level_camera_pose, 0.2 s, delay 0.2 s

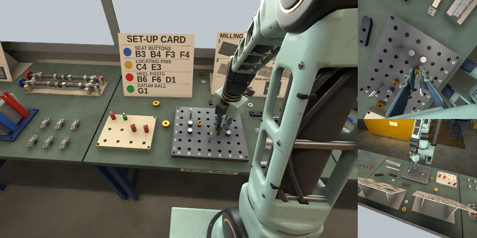R 169 555 404, 0 100 0, 66 0 -75, 16. Base. Camera 625, 0 77 63, 100 0 0
R542639351500600500566500425016 B500500500

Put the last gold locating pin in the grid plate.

R542640351500600500566500425007
